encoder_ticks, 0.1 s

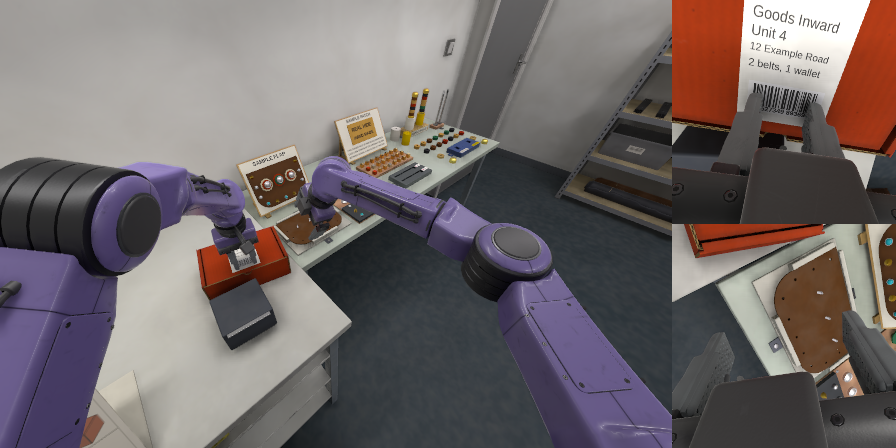R joints 94 7 86 57 -69 -70 -47, 672 58 161, 36 34 -87, 79 38 48, 94. L joints 130 -8 -6 80 27 -58 36, 591 230 90, 3 1 -100, 44 -90 0, 36. Torso joints 730. Base. Head -2 42. Camera 133 -3 632, 74 -3 -67, -4 -100 0
3118,2122,3025,2695,1259,1250,1510,94,3527,1953,1981,2959,2360,1393,2459,36,730,0,0,2048,2025,2529

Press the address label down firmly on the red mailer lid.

3116,2118,3026,2686,1261,1250,1505,94,3513,1954,1981,2955,2359,1401,2456,36,730,0,0,2048,2025,2529
